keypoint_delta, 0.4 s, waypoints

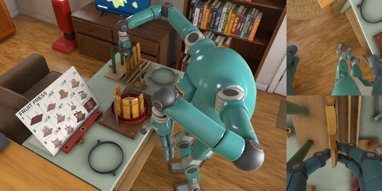R -116 982 1329, 4 100 -3, 87 -5 -48, 5, tips 0 -12 145, 12 10 146, -12 9 147. L 60 761 506, -1 100 1, -47 -1 88, 126, tips 0 75 145, 12 -74 147, -12 -74 147. Base. Camera 1129, 0 71 70, 100 0 0

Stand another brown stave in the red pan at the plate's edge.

R500463492505500498497500504t500527485i500480490m500478489 L500500500
